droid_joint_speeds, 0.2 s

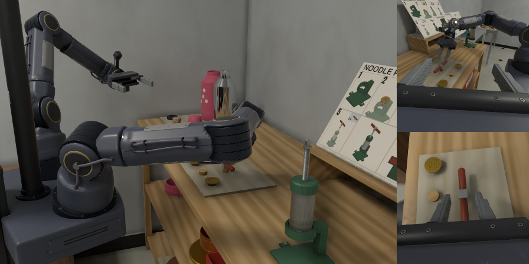R joints 46 66 71 88 127 -52 -44, 575 -134 91, 22 63 -75, 94 -34 0, 44. L joints 41 23 15 98 51 91 51, 428 215 285, 7 -99 -13, -100 -6 -5, 110. Torso joints 463. Base. Camera -262 -1044 546, 59 75 -30, 79 -61 0

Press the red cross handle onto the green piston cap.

[0.00, 0.00, 0.00, 0.00, 0.00, 0.00, -0.01, 0.60, 0.00, 0.00, 0.00, 0.00, 0.00, 0.00, 0.00, 0.00, 0.000, 0.000, 0.000, 0.00]
